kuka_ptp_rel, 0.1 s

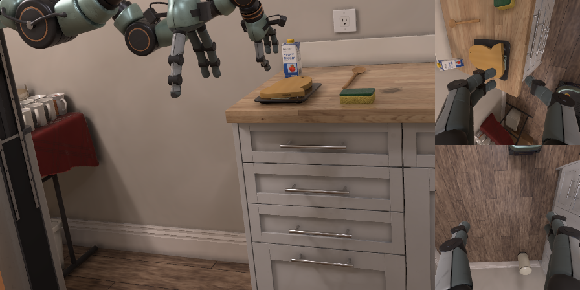R joints 57 0 59 0 -116 -90, 657 -237 1162, 0 0 -100, 0 100 0, 126, tips 0 -75 146, 12 74 147, -12 74 147. L joints 32 5 82 -31 -108 77, 575 399 1082, 3 55 -84, 2 -84 -55, 49, tips 0 39 146, 12 -27 147, -12 -27 147. Torso joints 887. Camera 1132 -1160 1362, -41 86 -30, 91 40 -12

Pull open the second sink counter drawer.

R: PTP_REL {A1 -0.06, A2 -0.02, A3 0.16, A4 -0.02, A5 -0.08, A6 0.01}
L: PTP_REL {A1 2.86, A2 -2.21, A3 -6.26, A4 -4.50, A5 2.25, A6 1.81}
L: GRIP(34.5)
L: SET_thumb({thumb_x 0.0, thumb_y -3.6, thumb_z 0.0})
L: SET_index({index_x 0.0, index_y 2.3, index_z 0.0})
L: SET_middle({middle_x 0.0, middle_y 2.3, middle_z 0.0})
